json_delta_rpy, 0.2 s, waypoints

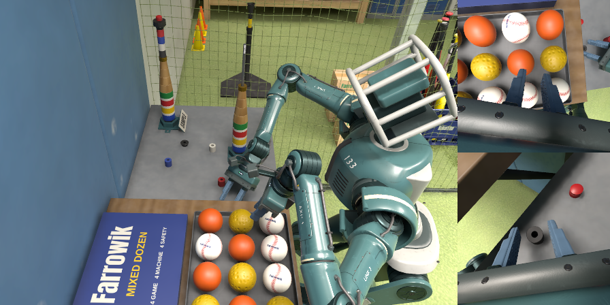R 462 17 45, 35 61 -71, 87 -50 0, 43. L 345 249 294, 42 -6 -91, -13 -99 0, 24. Base. Camera 305 870 1030, 14 -74 -66, -98 -21 2

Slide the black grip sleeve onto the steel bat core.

{"right": {"position": {"x": 0.6, "y": 3.9, "z": -19.3}, "rotation": {"roll": -0.1, "pitch": -0.2, "yaw": 0.1}}, "left": {"position": {"x": 0.1, "y": -0.1, "z": 0.0}}, "base": {"forward": -0.2, "left": -0.1, "turn_left": 0.0}}
